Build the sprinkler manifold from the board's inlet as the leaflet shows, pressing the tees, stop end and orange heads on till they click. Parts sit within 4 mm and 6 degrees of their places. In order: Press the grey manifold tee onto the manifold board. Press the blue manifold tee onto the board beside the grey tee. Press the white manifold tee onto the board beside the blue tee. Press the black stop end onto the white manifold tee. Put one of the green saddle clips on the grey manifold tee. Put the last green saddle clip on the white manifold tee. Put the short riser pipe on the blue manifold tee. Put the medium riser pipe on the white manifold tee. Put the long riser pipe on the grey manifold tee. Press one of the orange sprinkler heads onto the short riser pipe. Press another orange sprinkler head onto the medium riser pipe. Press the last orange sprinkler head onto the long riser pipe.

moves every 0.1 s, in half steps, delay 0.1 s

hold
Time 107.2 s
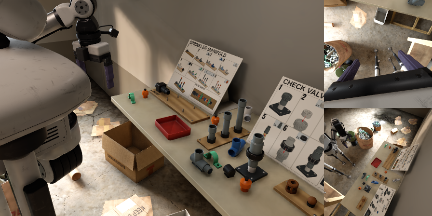C528 R452588452506600502583496444110e370573439

Re502510511
Re511524532
Re514532542
hold
hold
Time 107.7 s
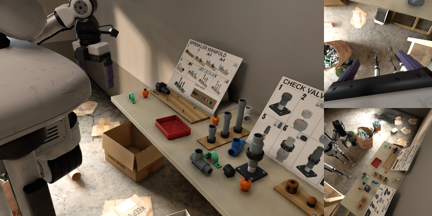C528 R452588452506600502583496444110e372578445

hold
B501501499
B503505497
B506510493
B510516489
B514522485
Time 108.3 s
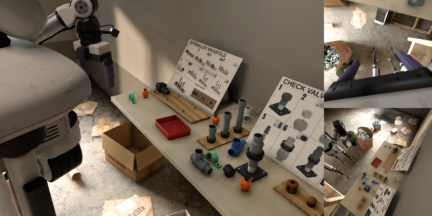C528 R452587454506600502582496443110e373578450

B518527481
B521531478
B523534476
B525537474
B526539472
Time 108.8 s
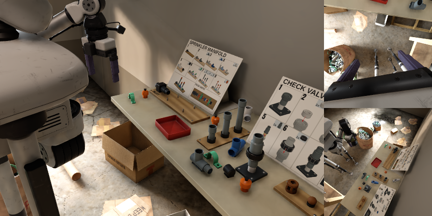C528 R456588468506600501577496437110e376578471

B527541471
B528542470
B528542470
B528541471
B527539473
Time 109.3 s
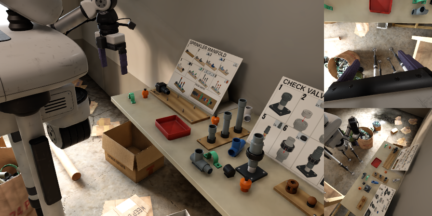C528 R462588487506600500570496429110e383578498

B525537474
B522533476
B519530479
B516525482
B513520486
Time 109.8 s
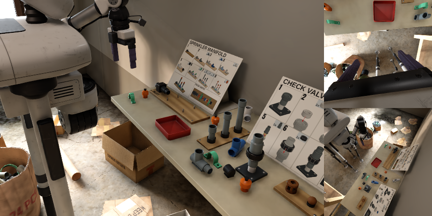C528 R468588501506600500563496423110e391578519

B510515489
B506510493
hold
hold
hold
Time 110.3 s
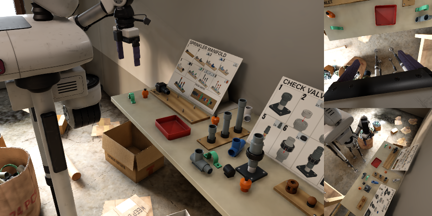C528 R471588506506600500561496421110e393578524

hold
hold
hold
hold
R510508491501500498460e492486488
R522518482504500495460e485474477
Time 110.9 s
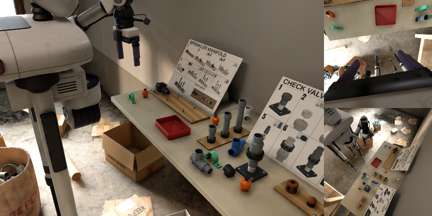C528 R471588505506600500561496421110e392577523

R535530468507498494460e496474483
R548542458507498492500e521490508
R561552450511498489500e541496522
R569558442511498487462e566506540
R571560437512496485500e583504542
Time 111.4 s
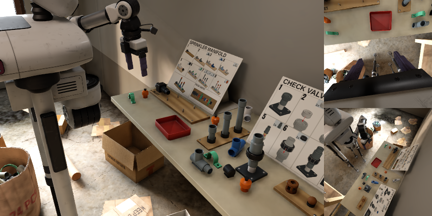C528 R483598495513599507562498422073e400573526

R573562438512496485500e584486527
R572562439512498485500e598486524
R573560438512498485500e625502532
R573562438512498485500e650514528
R573562438512496485500e663518516
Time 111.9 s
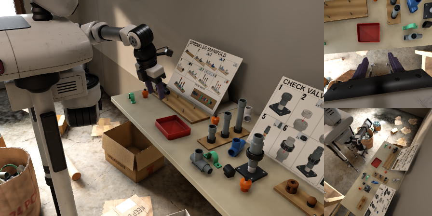C528 R504617477526595520564499423056e430572534

R573560438512496485500e665518500
R573560438514498486500e661516481
R573562438514498486500e653508462
R573560438514498486500e647512451
R569560441512498485500e634520444
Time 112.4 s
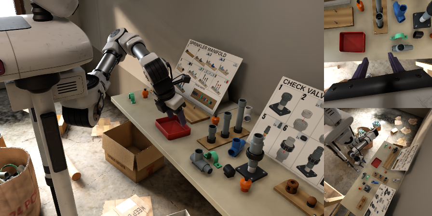C528 R521631462535589530566500425056e472575527

R565560446511496487500e616516437
R555556457510498491500
R544548469507498492500
R526536486
R514526497501500496500
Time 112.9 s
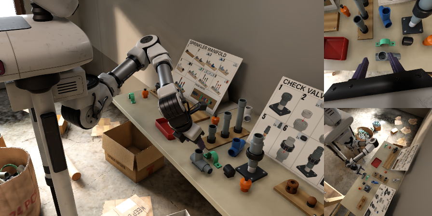C528 R535646451541582539568500426056e493579515

R506514500
hold
hold
hold
hold
R502514501
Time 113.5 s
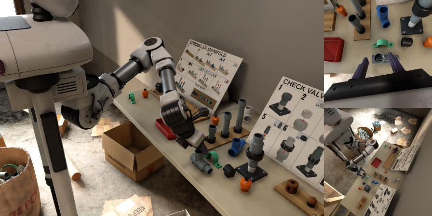C528 R536648451542582539567500426056e494579514

R506530502499502502500
R506536502
R506530502
R504522501
R504514501
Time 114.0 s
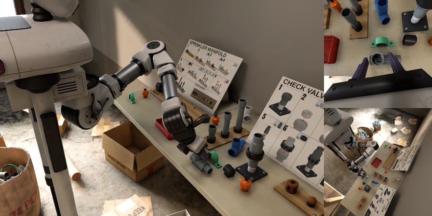C528 R538656451542582538567500426056e496583514

hold
hold
R499502502500500500460
R499502502500500500460
R500502500500500500460
R500502500502500501460
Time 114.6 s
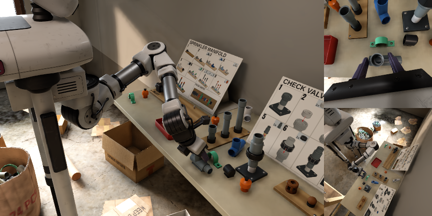C528 R538656452543582538567500426041e496583515

R500502500501500503466
hold
hold
R497504501500500500500
hold
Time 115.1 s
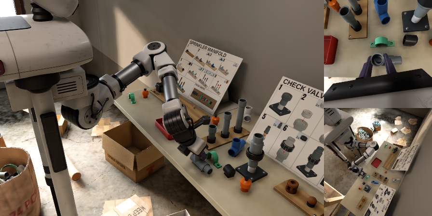C528 R538656451543582538567500426032e496583514

hold
hold
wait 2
R498476510
R495450524
R492440550
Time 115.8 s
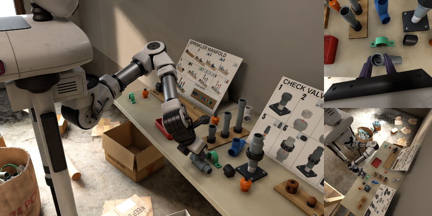C528 R538651454542582538567500426032e492581517

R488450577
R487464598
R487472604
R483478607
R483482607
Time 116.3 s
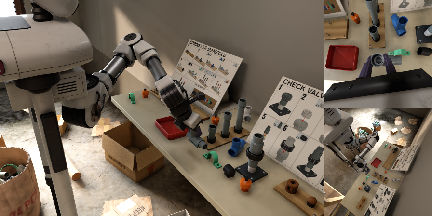C528 R534642475543582538567500426032e463579533

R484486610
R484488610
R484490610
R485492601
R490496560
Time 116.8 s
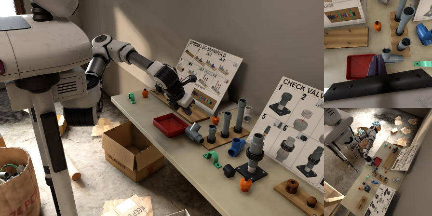C528 R530639505543582538567500426000e433585539

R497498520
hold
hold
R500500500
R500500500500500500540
